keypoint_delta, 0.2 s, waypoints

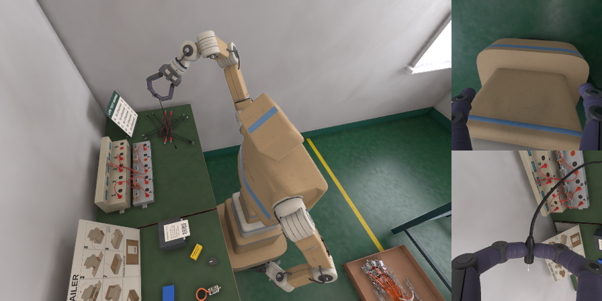R -287 557 703, -70 65 -29, 71 66 -23, 4, tips 0 -7 129, 0 14 129. L 279 1389 207, 6 96 26, -93 15 -32, 126, tips 0 75 146, 0 -74 147. Base. Camera 1890, 2 80 61, 100 -2 0

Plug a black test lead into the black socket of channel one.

R500500504503504498497498500t500513491i500478486 L500499502500500499500501499 B502504500
